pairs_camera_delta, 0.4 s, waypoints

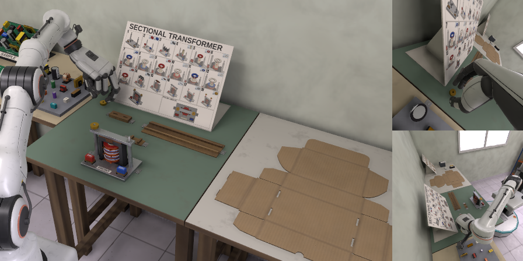R -347 -131 1614, -5 81 59, 96 20 -19, 36, tips 21 38 176, 34 95 178, 9 95 178, -14 58 94, -31 55 84. Base. Camera 899, 5 -81 -58

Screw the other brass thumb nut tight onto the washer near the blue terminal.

position x=+0 y=+18 z=+13 thumb thumb_x=+0 thumb_y=+0 thumb_z=+0 middle middle_x=+0 middle_y=+0 middle_z=+0 little little_x=+0 little_y=+0 little_z=+0
